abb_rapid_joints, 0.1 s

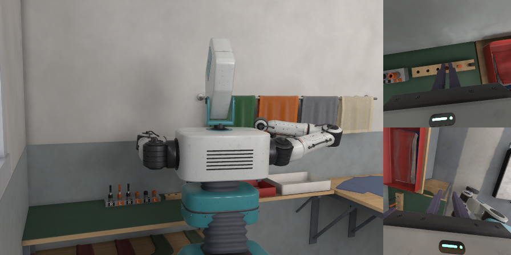R joints 113 72 -96 138 -81 93 -36, 327 -268 170, 14 -2 -99, -97 -22 -13, 34. L joints 88 5 -97 71 -111 78 -102, 594 -6 62, 37 5 -93, 14 -99 0, 10. Torso joints 325. Base. Camera -1199 391 609, 97 -22 -13, -22 -98 2
T_ROB_R: MoveAbsJ [113.0,72.2,-95.7,138.4,-80.9,93.1,-36.4], vmax, fine, tool0;
T_ROB_R: g_MoveTo 34.0;
T_ROB_L: MoveAbsJ [88.3,4.6,-96.6,71.0,-111.2,77.7,-101.7], vmax, fine, tool0;
T_ROB_L: g_MoveTo 10.3;
Set_torso [324.9];
Set_base [0.0,0.0,0.0];

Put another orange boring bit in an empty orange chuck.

T_ROB_L: MoveAbsJ [89.2,4.7,-96.1,71.3,-110.6,78.5,-101.9], vmax, fine, tool0;
T_ROB_L: g_MoveTo 0.3;
